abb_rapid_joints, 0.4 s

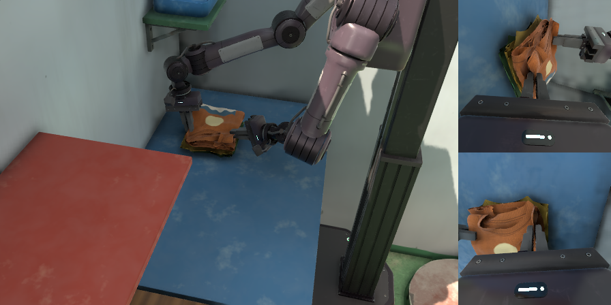R joints 36 -13 -10 36 -16 -83 -60, 539 -20 73, -19 6 -98, 98 5 -19, 4. L joints 16 17 -101 74 61 -22 131, 388 -35 67, 87 -31 -39, 37 -13 92, 5. Torso joints 878. Base. Camera 136 1156 987, 17 -75 -64, -97 -24 2
T_ROB_R: MoveAbsJ [36.3,-13.1,-10.1,35.9,-16.0,-83.1,-60.4], vmax, fine, tool0;
T_ROB_R: g_MoveTo 4.1;
T_ROB_L: MoveAbsJ [15.6,17.1,-100.8,73.7,60.8,-21.8,131.1], vmax, fine, tool0;
T_ROB_L: g_MoveTo 4.7;
Set_torso [878.0];
Set_base [0.0,0.0,0.0];

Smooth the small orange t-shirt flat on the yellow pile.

T_ROB_R: MoveAbsJ [37.9,-13.6,-9.0,33.1,-15.8,-82.1,-61.1], vmax, fine, tool0;
T_ROB_R: g_MoveTo 5.2;
T_ROB_L: MoveAbsJ [15.6,18.0,-100.8,74.2,60.6,-21.5,131.3], vmax, fine, tool0;
T_ROB_L: g_MoveTo 6.7;
Set_base [0.1,-0.1,0.0];
